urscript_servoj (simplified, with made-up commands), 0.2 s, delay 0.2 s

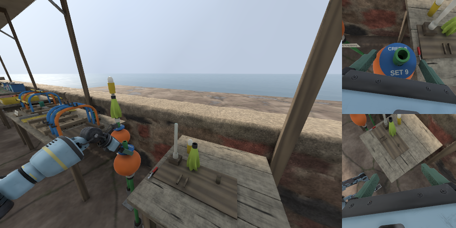R joints 13 134 33 90 -30 67 -42, 524 -290 492, 36 46 -81, 86 -50 10, 110. L joints 62 65 -20 86 -101 62 -15, 610 505 166, 64 -22 -74, -32 -95 1, 110. Torso joints 380. Base. Head 24 20. Camera 209 38 584, 86 38 -34, 41 -91 0
right: servoj([0.2211, 2.3391, 0.5771, 1.5695, -0.5196, 1.1720, -0.7295])
right: rq_move(0)
left: servoj([1.0826, 1.1393, -0.3553, 1.5052, -1.7681, 1.0763, -0.2598])
left: rq_move(0)
set_torso([0.380])
set_base([0.000, 0.000, 0.0000])
set_head([0.4189, 0.3484])

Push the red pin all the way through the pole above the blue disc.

right: servoj([0.2202, 2.3392, 0.5772, 1.5688, -0.5195, 1.1720, -0.7301])
left: servoj([0.9728, 1.3181, -0.2502, 1.6268, -1.6274, 1.0819, -0.2227])
set_base([0.000, 0.000, 0.0001])
